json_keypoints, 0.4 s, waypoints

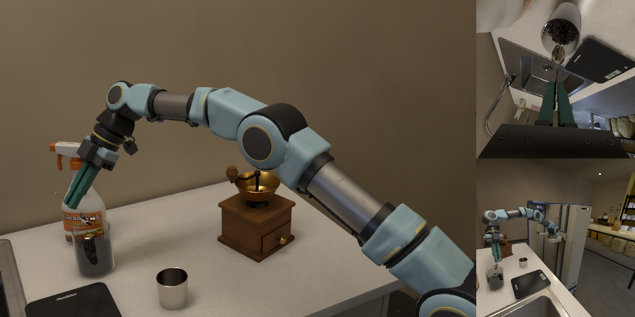R 605 -769 201, 58 4 -81, -28 95 -15, 6. Camera 763 265 752, -43 -80 -42, -88 47 0
{"arm": {"points": [534.6, -774.1, 298.1, 608.4, -781.2, 202.8, 601.1, -756.6, 198.9]}}

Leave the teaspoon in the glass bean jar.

{"arm": {"points": [515.1, -787.6, 245.5, 596.1, -796.1, 156.8, 594.3, -775.9, 155.5]}}
